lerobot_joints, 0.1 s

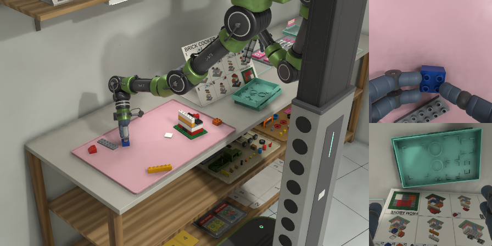R joints 16 6 115 -38 -102 -126, 464 -400 997, 0 0 -100, -9 100 0, 126, tips 0 -75 146, 12 74 147, -12 74 147. L joints 8 35 40 -28 -106 -43, 580 342 808, -2 1 -100, -82 57 2, 20, tips 0 19 130, 12 -18 131, -12 -18 131. Torso joints 701. Base. Camera -833 1528 2034, 57 -63 -53, -74 -68 1
{"right_j1.pos": 16.1, "right_j2.pos": 6.2, "right_j3.pos": 115.3, "right_j4.pos": -37.9, "right_j5.pos": -101.6, "right_j6.pos": -125.8, "right_grip.pos": 100, "right_thumb_x.pos": 0.0, "right_thumb_y.pos": -74.9, "right_thumb_z.pos": 145.6, "right_index_x.pos": 11.5, "right_index_y.pos": 73.7, "right_index_z.pos": 146.7, "right_middle_x.pos": -11.5, "right_middle_y.pos": 73.7, "right_middle_z.pos": 146.7, "left_j1.pos": 8.1, "left_j2.pos": 34.9, "left_j3.pos": 40.0, "left_j4.pos": -27.5, "left_j5.pos": -105.7, "left_j6.pos": -43.3, "left_grip.pos": 16, "left_thumb_x.pos": 0.0, "left_thumb_y.pos": 18.8, "left_thumb_z.pos": 129.6, "left_index_x.pos": 11.5, "left_index_y.pos": -18.5, "left_index_z.pos": 131.1, "left_middle_x.pos": -11.5, "left_middle_y.pos": -17.8, "left_middle_z.pos": 131.0, "t1.pos": 701.2, "forward.pos": 0.0, "left.pos": 0.0, "turn_left.pos": 0.0}

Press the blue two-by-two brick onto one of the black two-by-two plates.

{"right_j1.pos": 16.1, "right_j2.pos": 6.2, "right_j3.pos": 115.4, "right_j4.pos": -37.9, "right_j5.pos": -101.6, "right_j6.pos": -125.8, "right_grip.pos": 100, "right_thumb_x.pos": 0.0, "right_thumb_y.pos": -74.8, "right_thumb_z.pos": 145.6, "right_index_x.pos": 11.5, "right_index_y.pos": 73.6, "right_index_z.pos": 146.7, "right_middle_x.pos": -11.5, "right_middle_y.pos": 73.6, "right_middle_z.pos": 146.7, "left_j1.pos": 8.1, "left_j2.pos": 35.4, "left_j3.pos": 38.1, "left_j4.pos": -27.3, "left_j5.pos": -104.4, "left_j6.pos": -42.6, "left_grip.pos": 15, "left_thumb_x.pos": 0.0, "left_thumb_y.pos": 18.7, "left_thumb_z.pos": 129.6, "left_index_x.pos": 11.5, "left_index_y.pos": -18.4, "left_index_z.pos": 131.1, "left_middle_x.pos": -11.5, "left_middle_y.pos": -17.7, "left_middle_z.pos": 131.1, "t1.pos": 701.2, "forward.pos": 0.2, "left.pos": -0.1, "turn_left.pos": 0.0}
